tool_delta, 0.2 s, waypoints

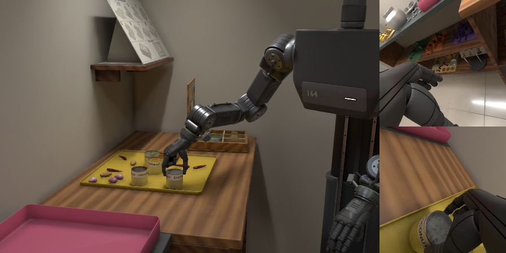R -49 465 1254, 0 100 0, -97 0 -26, 33, tips 13 8 104, 12 71 105, 5 37 57, -8 34 51, -18 33 46. L 383 518 897, 0 100 0, 86 0 51, 81, tips 13 10 103, 18 -89 104, 3 -90 105, -11 -90 102, -24 -88 86. Base. Camera 521, 0 24 97, 100 0 0

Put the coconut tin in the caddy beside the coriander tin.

R478486480500500506485t501517498i502484499m500500498r500500498l500501498 B500500500
